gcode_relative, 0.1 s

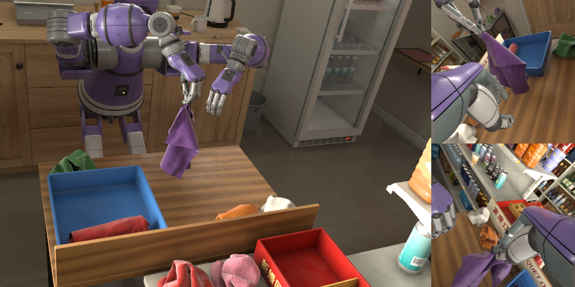R 553 72 352, -3 5 -100, 81 59 0, 0, tips 14 39 125, 23 46 124, 4 48 126, -13 47 122. L 462 203 263, -5 -6 -100, -69 73 -2, 30, tips 15 -24 124, 21 -69 126, 4 -70 125, -13 -70 122. Base. Camera 1634 -404 927, -75 41 -52, 39 91 16

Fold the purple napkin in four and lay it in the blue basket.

T1 G91 G1 X-1.8 Y-0.3 Z0.1 A0.0 B-0.4 C-3.1 S0.0
T2 G91 G1 X0.6 Y4.0 Z-0.8 A-2.4 B1.8 C2.2 S30.0
